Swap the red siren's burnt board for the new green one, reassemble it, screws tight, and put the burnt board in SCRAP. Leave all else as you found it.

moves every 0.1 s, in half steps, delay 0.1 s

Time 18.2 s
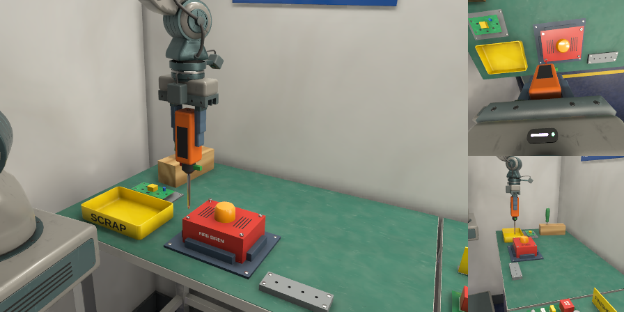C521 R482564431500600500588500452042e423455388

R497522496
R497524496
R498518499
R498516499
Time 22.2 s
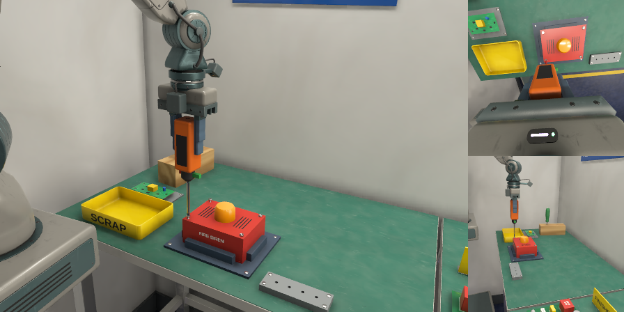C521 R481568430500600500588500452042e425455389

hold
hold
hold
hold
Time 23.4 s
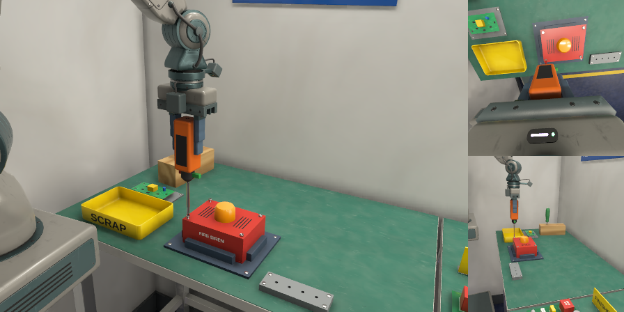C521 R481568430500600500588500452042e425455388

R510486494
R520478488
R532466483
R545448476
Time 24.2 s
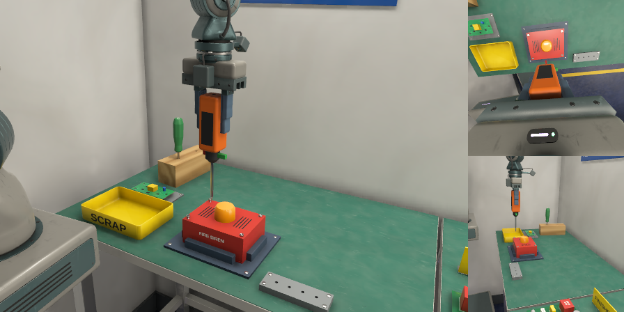C521 R496554422500600500588500452042e425455386

R569534465e562516499
R550538475
R530532482
R513524493
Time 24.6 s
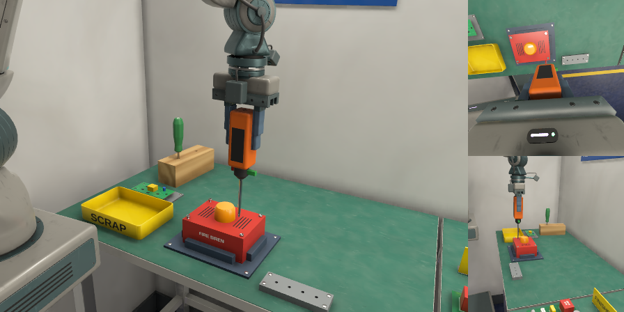C521 R510560416499600500588500452042e437458387

R505520498
hold
R500502500
R498498499
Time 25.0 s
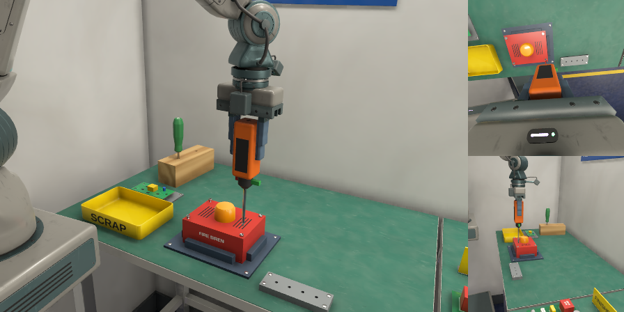C521 R511564415500600500588500452042e440460387

hold
hold
hold
R498510499
R496522498
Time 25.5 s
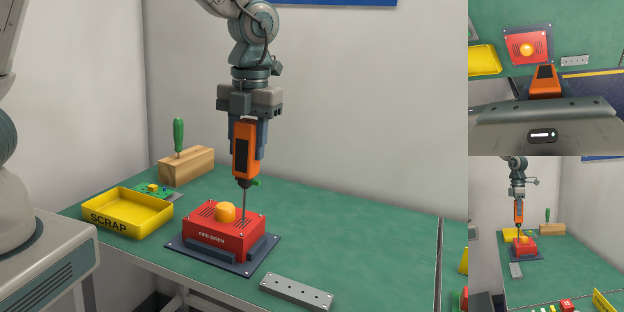C521 R511564415500600500588500452042e440460387

R496524498
R498518499
R500514500
R500514500
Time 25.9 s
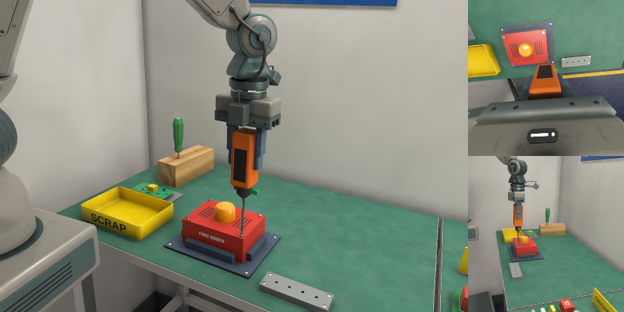C521 R510569415500600500588500452042e442460388

hold
hold
hold
hold
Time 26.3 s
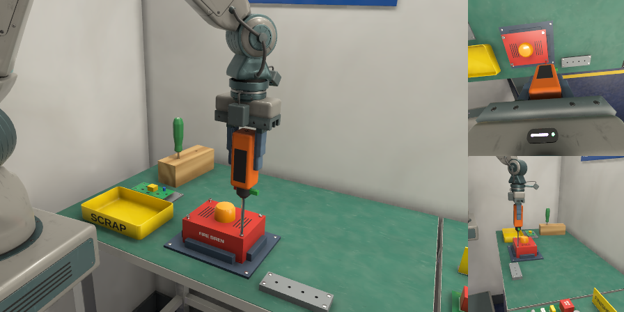C521 R510569415500600500588500452042e443460388

hold
hold
hold
hold
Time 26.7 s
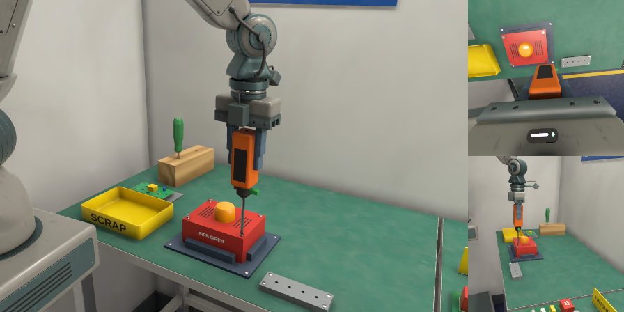C521 R510569415500600500588500452042e443460388

hold
hold
hold
hold
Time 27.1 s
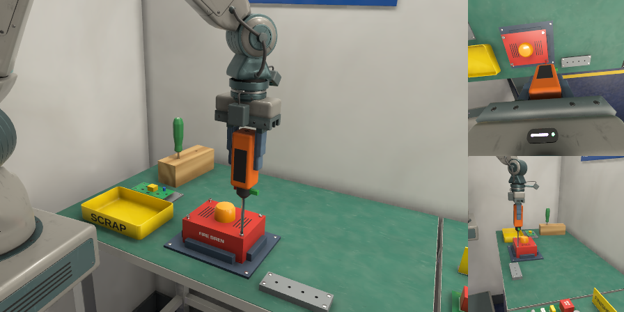C521 R510569415500600500588500452042e443460388

hold
hold
hold
hold
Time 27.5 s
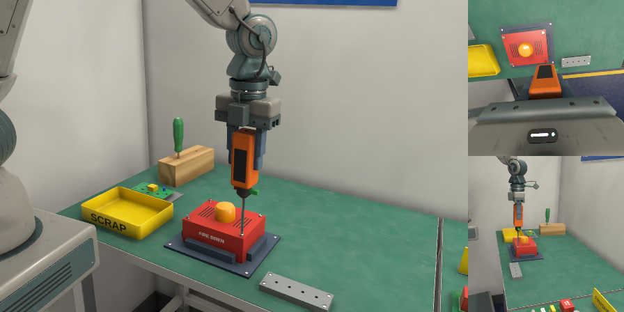C521 R510569415500600500588500452042e443460388

hold
hold
hold
hold
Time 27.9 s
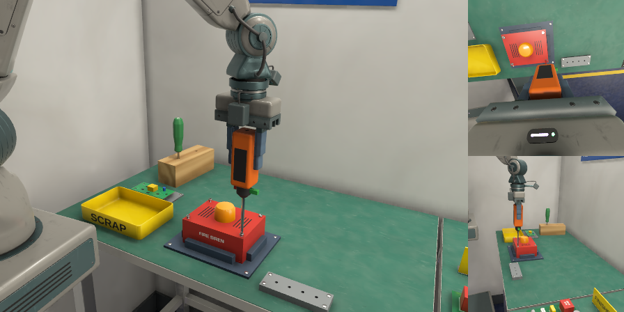C521 R510569415500600500588500452042e442460388

hold
hold
hold
hold
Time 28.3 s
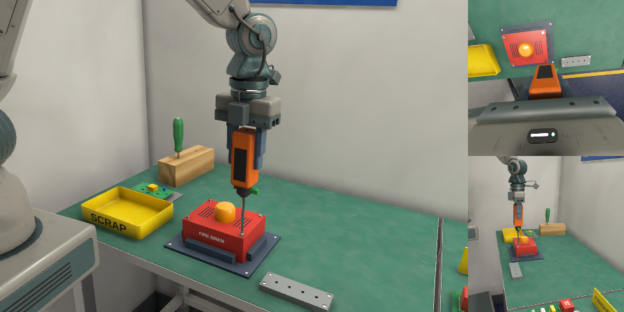C521 R510568415500600500588500452042e442460388

hold
hold
hold
hold
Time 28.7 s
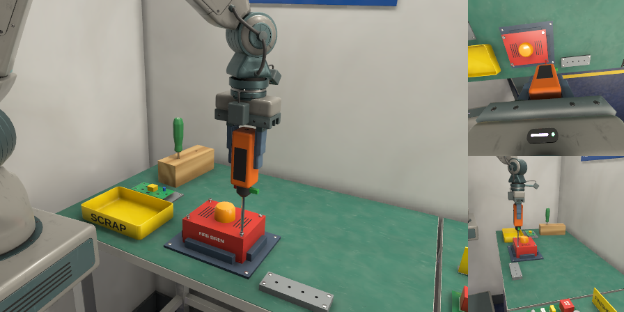C521 R510568415500600500588500452042e442460388

hold
hold
hold
hold
